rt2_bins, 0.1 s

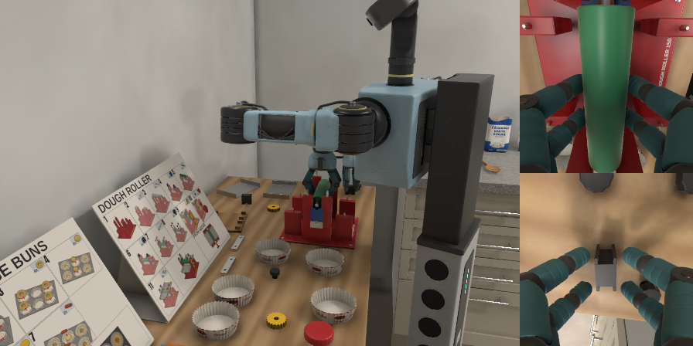R 322 -343 34, -1 0 -100, 52 -85 0, 28, tips 19 -22 131, 19 22 131, -19 22 131, -19 -22 131. L 267 -6 127, 1 -2 -100, -94 -35 0, 30, tips 19 22 130, 19 -24 131, -19 -24 131, -19 22 130. Base. Camera -318 1113 612, 56 -77 -32, -81 -58 -2

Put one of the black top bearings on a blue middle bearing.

0 128 128 128 128 128 128 191 128 128 128 128 128 128 128 128 128 128 128 128 128 128 126 128 129 128 220 128 128 128 128 128 128 128 128 128 128 128 128 128 128 128
